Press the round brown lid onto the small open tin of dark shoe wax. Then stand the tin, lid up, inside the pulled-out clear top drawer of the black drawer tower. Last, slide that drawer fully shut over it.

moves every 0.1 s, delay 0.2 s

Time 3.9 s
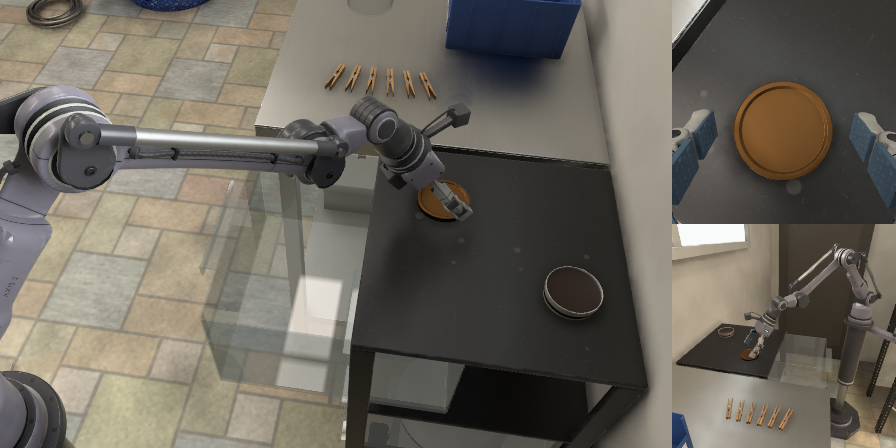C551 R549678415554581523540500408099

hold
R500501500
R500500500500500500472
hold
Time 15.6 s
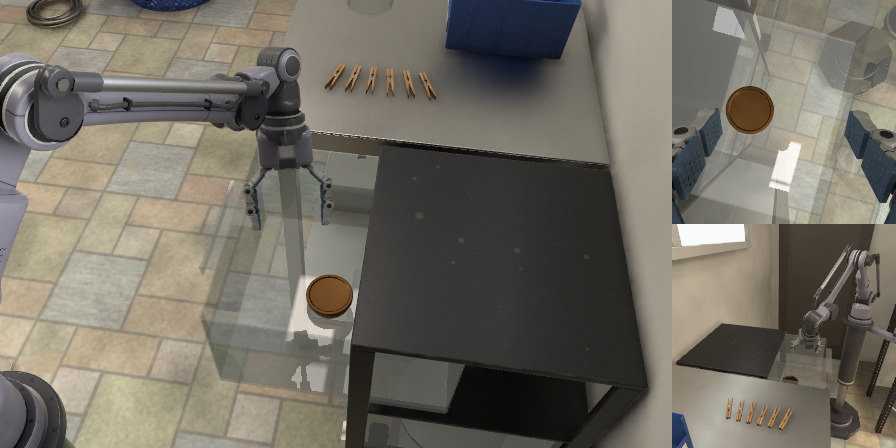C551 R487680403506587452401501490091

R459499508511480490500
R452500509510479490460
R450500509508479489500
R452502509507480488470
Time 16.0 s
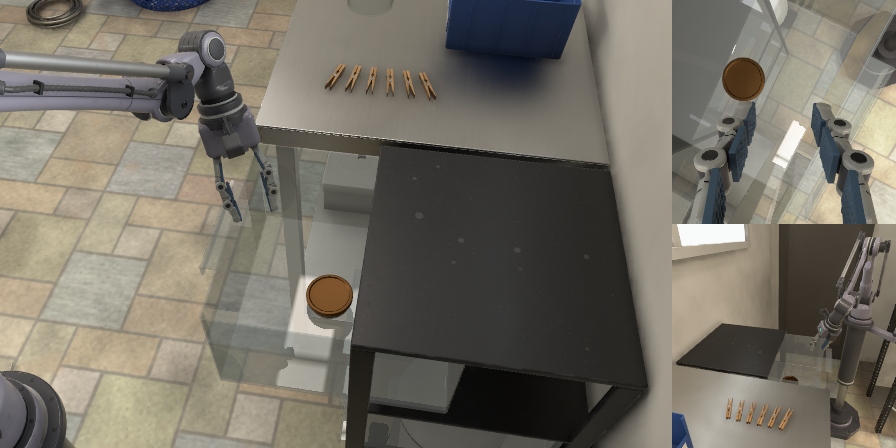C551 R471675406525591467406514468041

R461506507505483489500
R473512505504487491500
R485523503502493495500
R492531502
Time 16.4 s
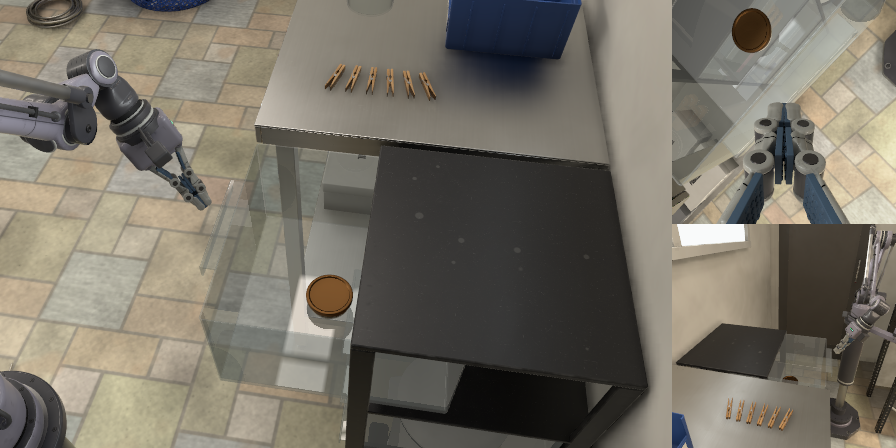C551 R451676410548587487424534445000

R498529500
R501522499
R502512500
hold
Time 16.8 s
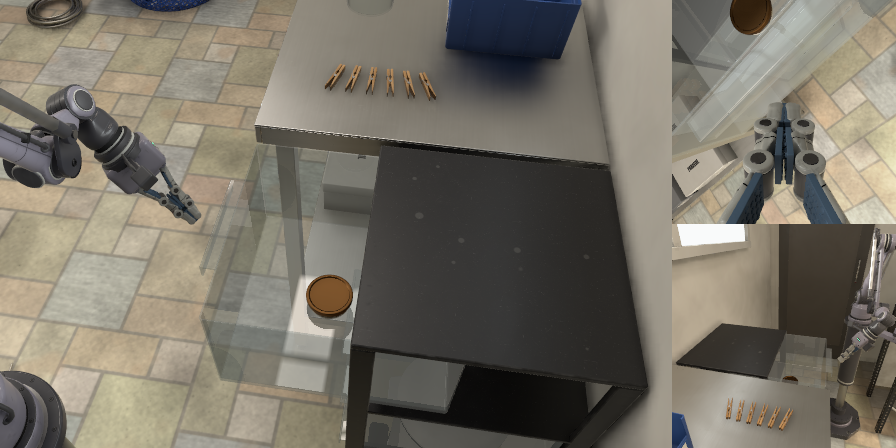C551 R447687411553584492429539441000

R500500500
hold
R501500500
R508500499
R516500497
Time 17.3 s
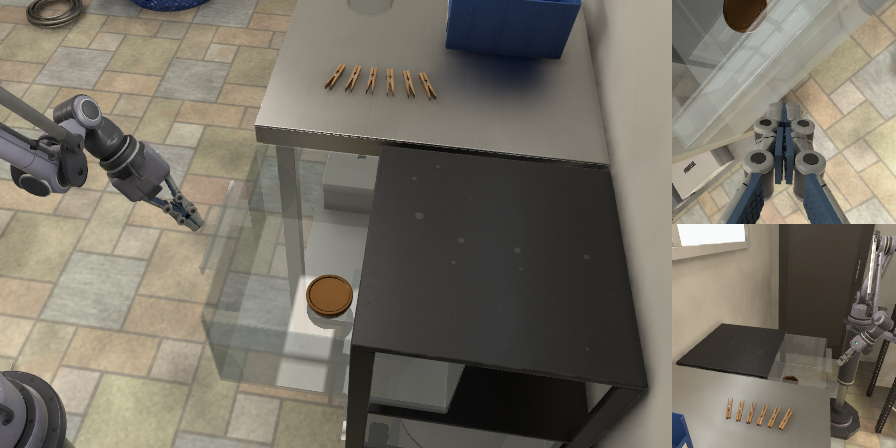C551 R447690411552585492429538441000

R521499496
R525499496
R535500495500500498500
R543500494
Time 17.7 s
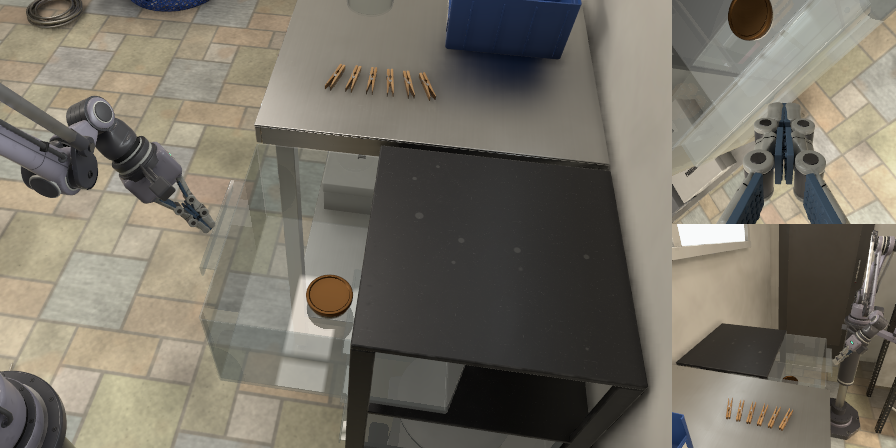C551 R453690410552585492429538441000

R548500493500500497500
R550500492
R551500492500500497500
R550500492
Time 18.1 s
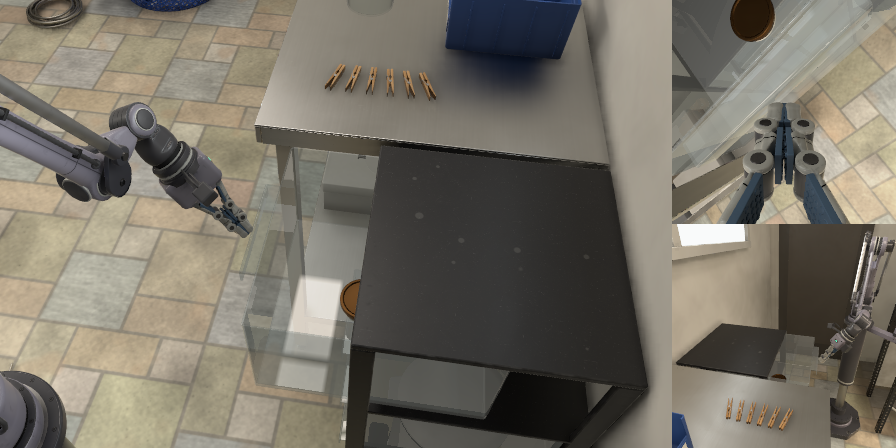C551 R470690407554584492430539441000

R548500493499500497500
R546500493
R536500495500500498500
R526500496500500498500
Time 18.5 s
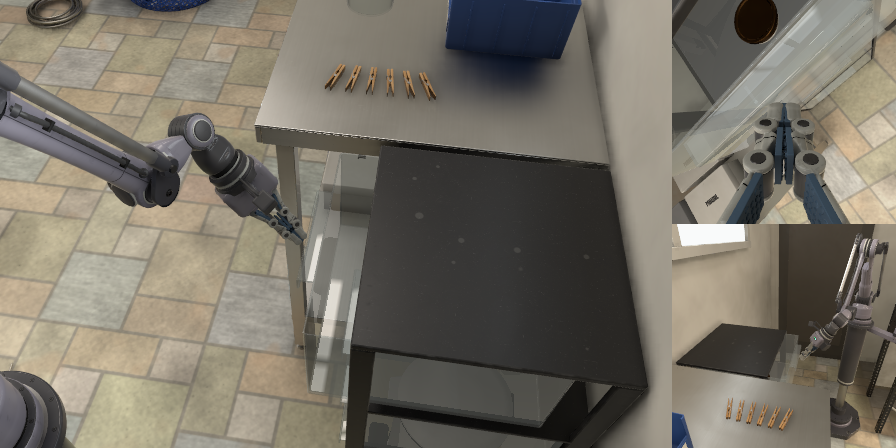C551 R492690404556582491431541441000

R517500497
R512500498
R508500499
R507500499
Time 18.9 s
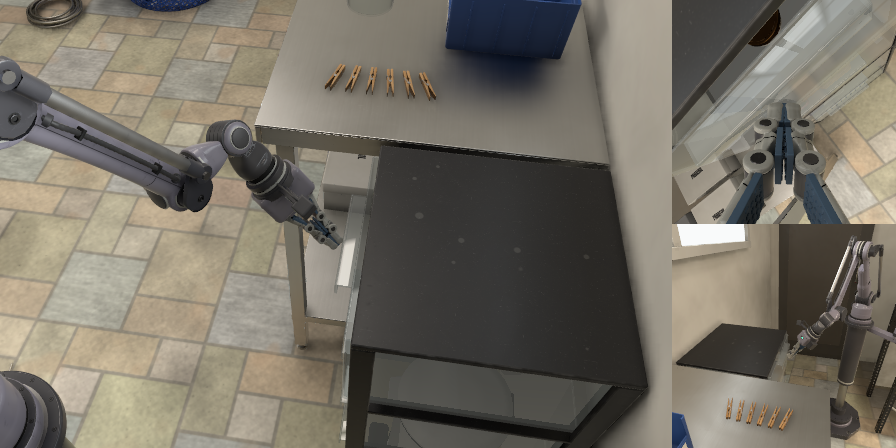C551 R504690402558581491432542440000

R505500499
hold
hold
R496498501
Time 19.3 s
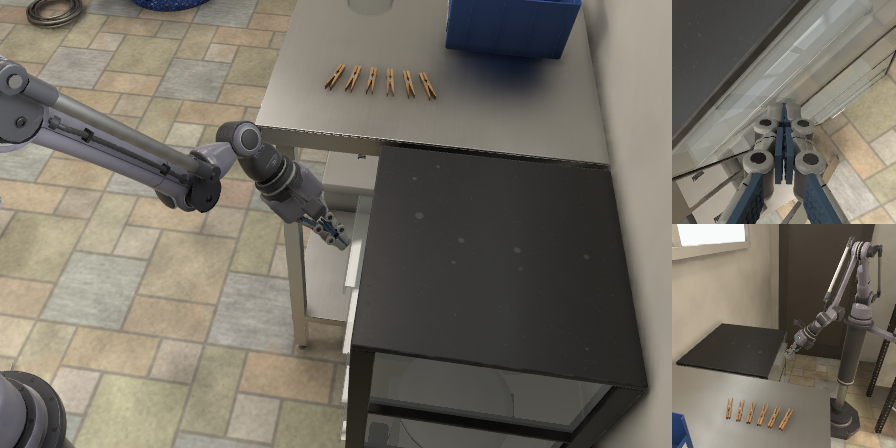C551 R507690401558581491432542440000

R488495502500500499521
R479489503500500500500
R473482504500500500540
R475475504500500500540
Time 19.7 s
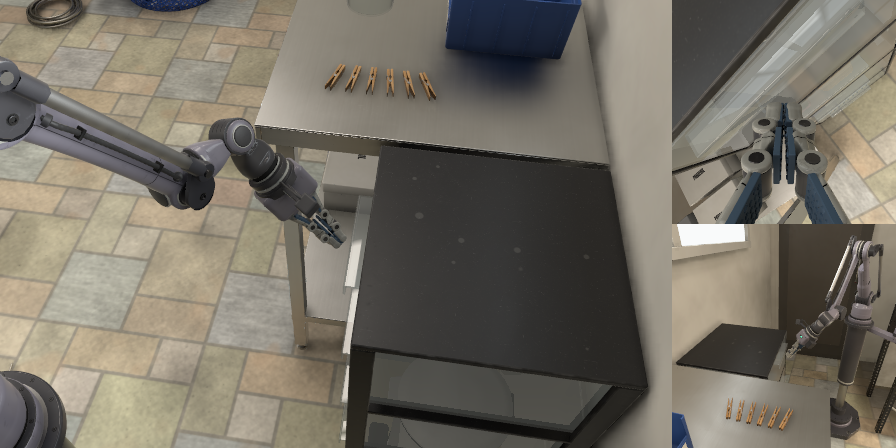C551 R504689402558581491432543440007

R480473503500500500540
R486478502500500500525
R492485502
R496492501
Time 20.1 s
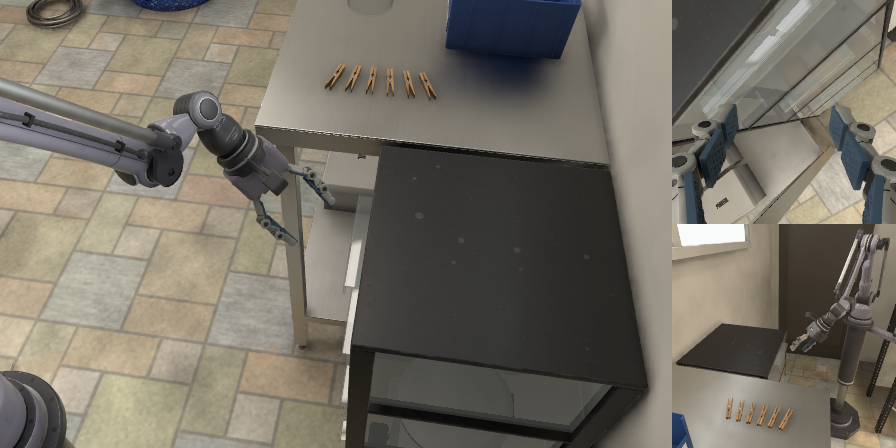C551 R494678403558581491432543440079

hold
hold
hold
hold
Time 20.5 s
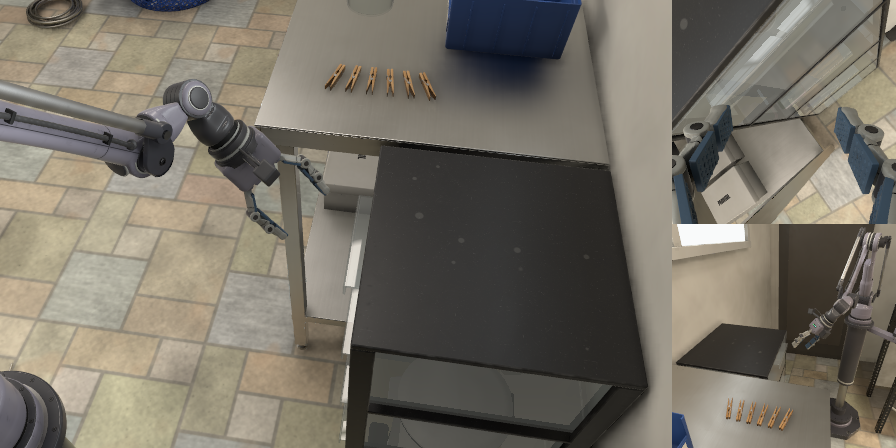C551 R492675404558581491432543440080

hold
hold
hold
hold
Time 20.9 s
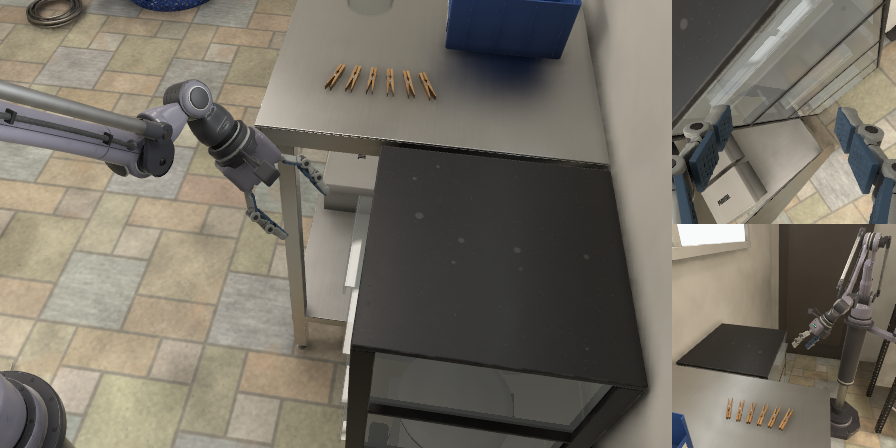C551 R492675404558581491432543440080

hold
hold
hold
hold
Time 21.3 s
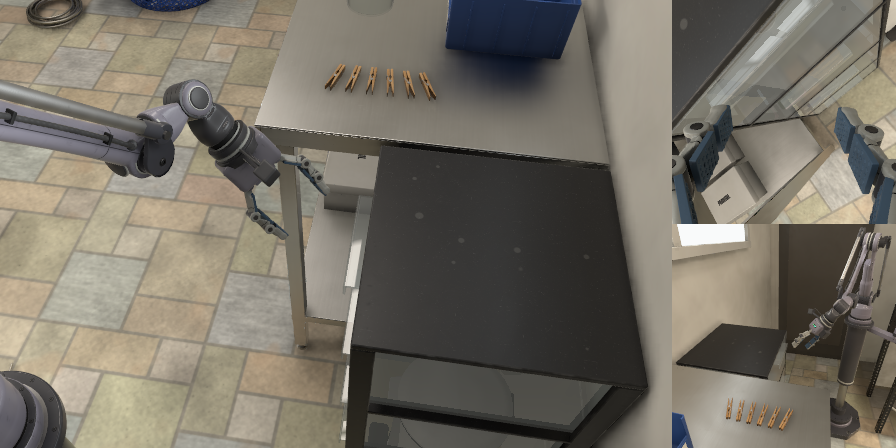C551 R492675404558581491432543440080

done
